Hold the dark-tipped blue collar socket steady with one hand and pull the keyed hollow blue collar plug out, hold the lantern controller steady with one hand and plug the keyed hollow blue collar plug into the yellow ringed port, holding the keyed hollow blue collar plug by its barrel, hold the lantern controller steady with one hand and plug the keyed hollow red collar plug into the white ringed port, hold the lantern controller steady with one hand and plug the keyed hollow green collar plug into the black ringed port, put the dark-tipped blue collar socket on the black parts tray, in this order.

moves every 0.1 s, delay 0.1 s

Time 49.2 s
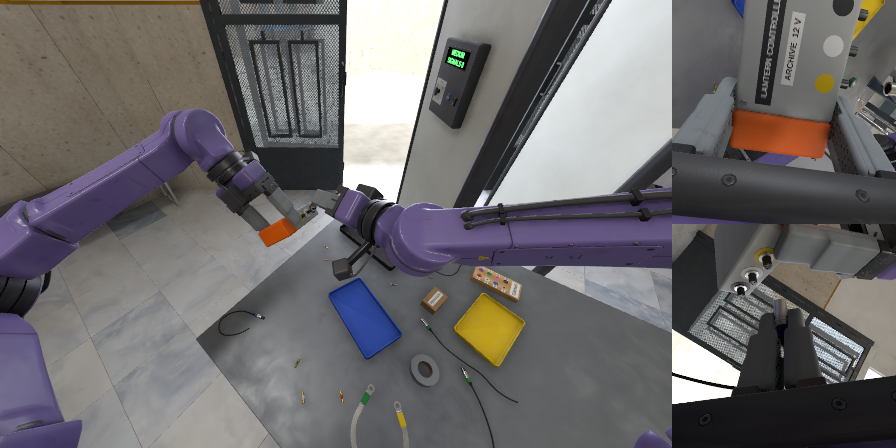C544 R491571337433524570440427468009e601529268 L473585331559577476577437487072e386567285 E500544

R488515499510481496500 L496502497491496499500
R488513499506489498500
R489510499
R492506499 L500499499499500500500
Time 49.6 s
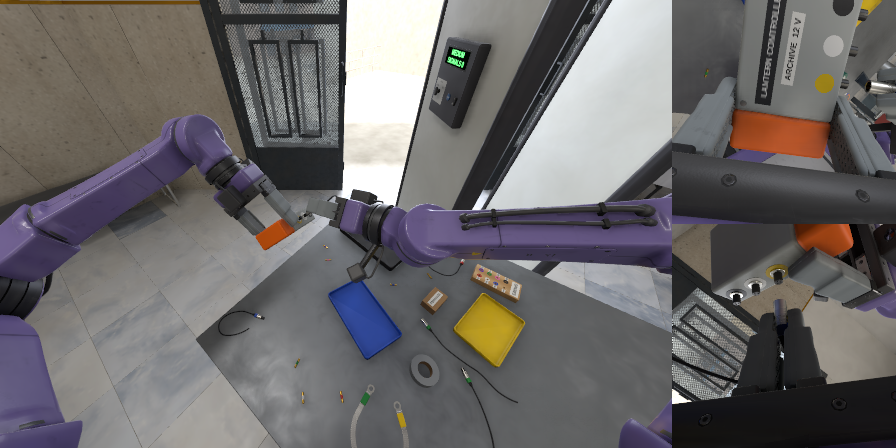C544 R488575337421521558445435448009e606540274 L472586330561574471576436497072e386568285 E500544

hold
hold
hold
hold
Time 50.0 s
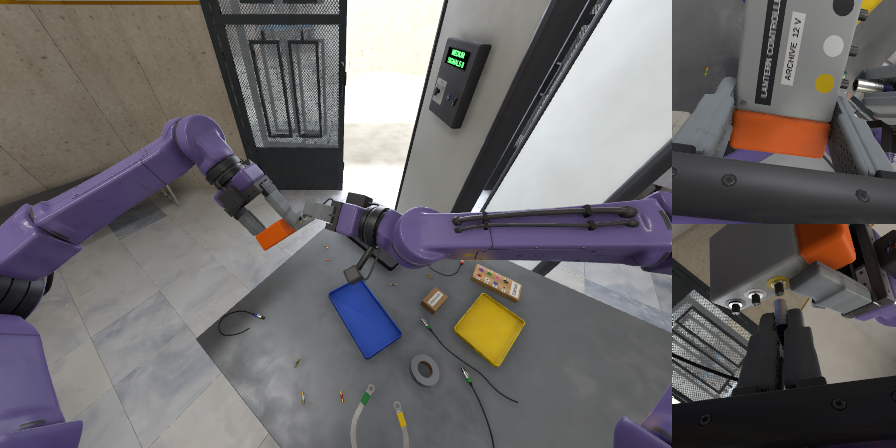C544 R486576337421521557445435447009e605541277 L472586330561574471577436497072e386568286 E500544

hold
hold
hold
hold
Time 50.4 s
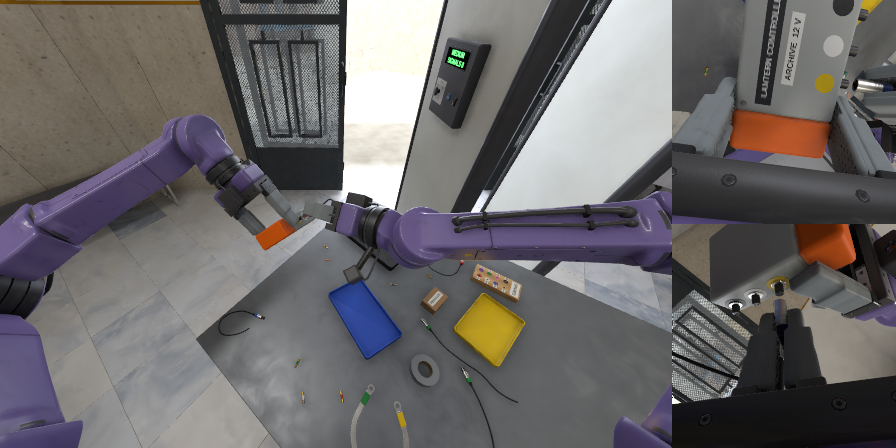C544 R486576337421521557445435447009e605541277 L472586330561574471577436497072e386568286 E500544

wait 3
R499500500
R498501500
R497501500
R497502500
R496503499
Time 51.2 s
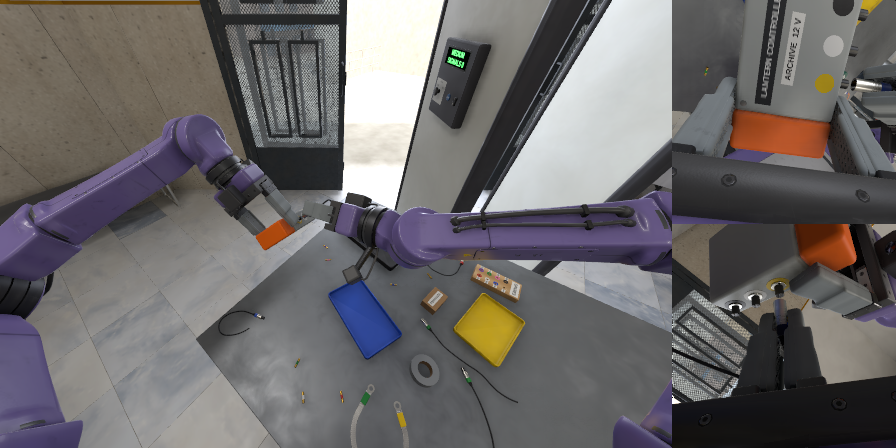C544 R486576337421521557445435447009e605541277 L472586330561574471577436497072e386568286 E500544

R496504499500499500500 L500498499500500499500
R496504499 L501498499
R496504499 L502497499501501498500
R495505499 L503496499
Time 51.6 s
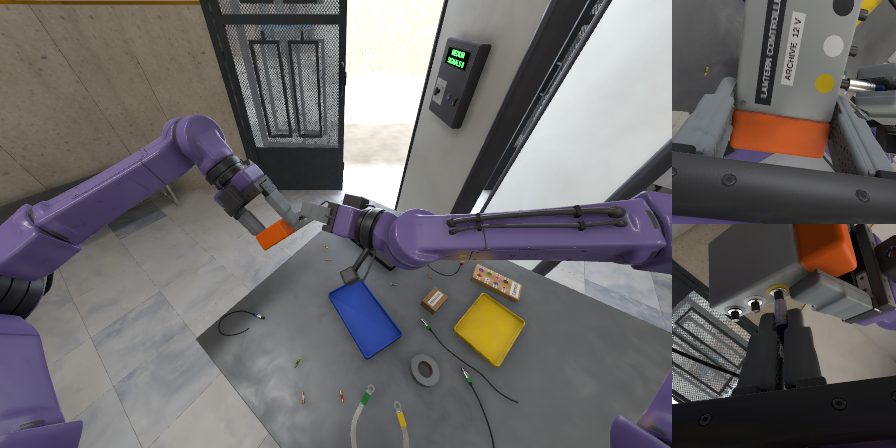C544 R485577337420520557445435447009e604542278 L472586330561574471577436497072e386568286 E500544

R494506499499499499500 L503495499501501497500
R493507499 L503495498
R493507499 L504495498
R493508498
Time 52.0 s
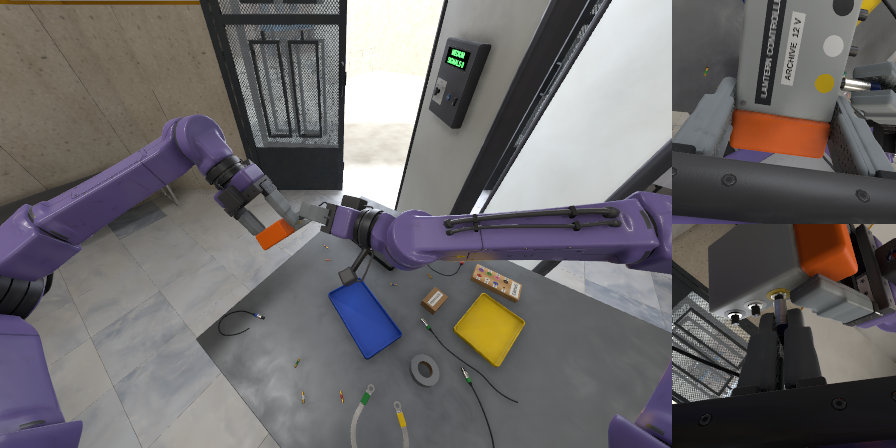C544 R484578337420520557446435447009e604542279 L472586330561574471577436497072e386569285 E500544

L504495499501502497500
hold
hold
R495505499
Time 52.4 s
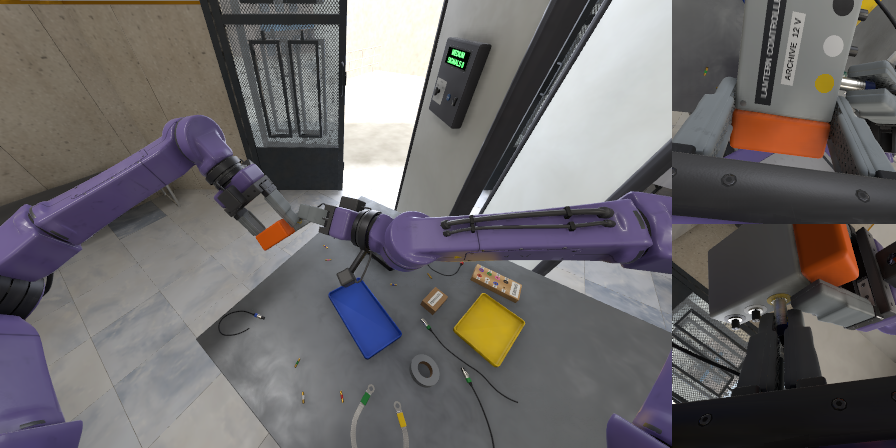C544 R484578337420520557446435447009e603542280 L472587330561574471576436497072e386569285 E500544

hold
hold
R497504499 L503495499
R498502499500500499500 L502497499500500498500
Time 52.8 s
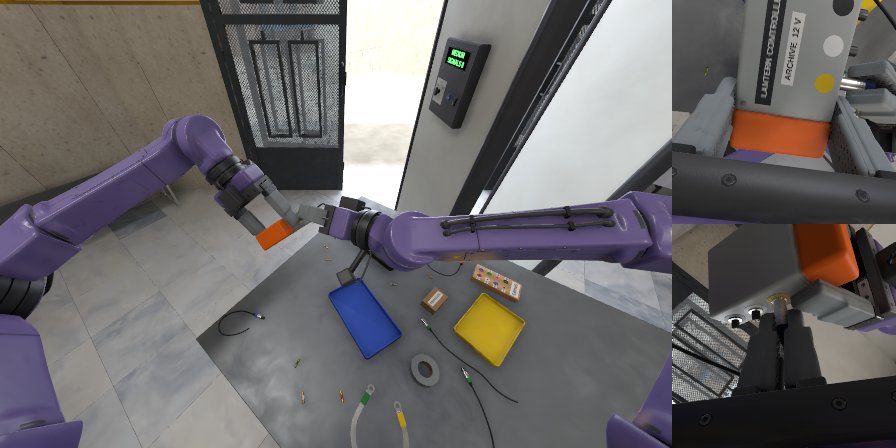C544 R483578337420520557446435447009e603542280 L472587330561574471576436497072e386568286 E500544

R499501500500500500500 L501498499500500499500
R500500500 L500499499
R501500500 L500499500500500500500
L500500500
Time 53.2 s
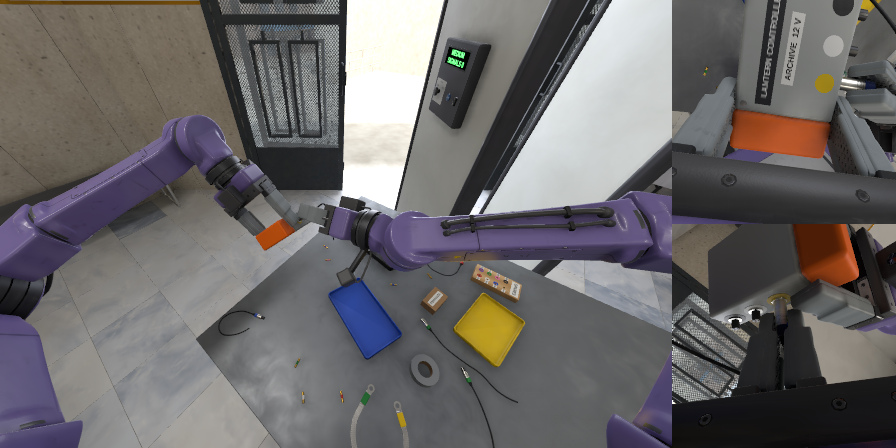C544 R483578337420520557446435447009e603542280 L472586330561574471576435497072e386569285 E500544

hold
R501499500 L499500500
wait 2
R501499500501501500500
hold
